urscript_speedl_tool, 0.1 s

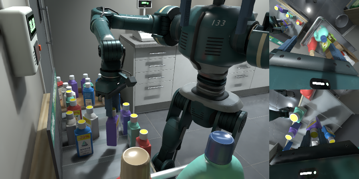R -70 359 595, -1 100 -1, -48 -1 -88, 26. L 151 50 422, 0 100 0, 67 0 -74, 110. Base. Camera 529, 1 42 91, 100 -1 0

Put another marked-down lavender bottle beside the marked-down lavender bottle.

speedl(in_tool([-0.061, -0.190, 0.003, 0.00, -0.01, -1.07]), a=5) # right
rq_move(216) # right
speedl(in_tool([0.000, 0.000, 0.000, 0.00, 0.00, 0.00]), a=5) # left
rq_move(0) # left
set_base([0.000, 0.000, 0.00])
